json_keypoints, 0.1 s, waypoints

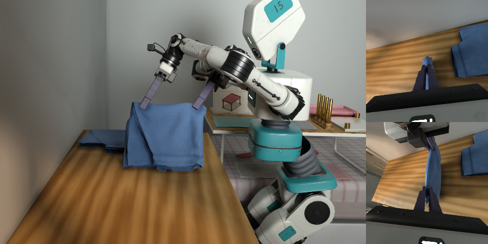R 376 218 996, 52 49 -70, 9 -85 -52, 10. L 565 242 995, 48 22 -85, 11 -98 -19, 8. Base. Camera 421 1797 1288, 0 -98 -22, -100 -1 4
{"right": {"points": [314.0, 160.3, 1080.3, 374.8, 231.3, 1003.6, 377.4, 205.7, 987.9]}, "left": {"points": [507.7, 215.7, 1097.1, 566.4, 228.3, 992.3, 563.5, 255.3, 997.6]}, "base": [0.0, 0.0, 0.000]}

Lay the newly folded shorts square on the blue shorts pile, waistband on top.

{"right": {"points": [330.1, 150.9, 1134.4, 391.7, 223.6, 1060.4, 394.0, 202.3, 1045.8]}, "left": {"points": [521.2, 214.7, 1153.2, 583.7, 223.5, 1050.3, 580.9, 249.1, 1054.1]}, "base": [-0.6, 0.0, 0.000]}
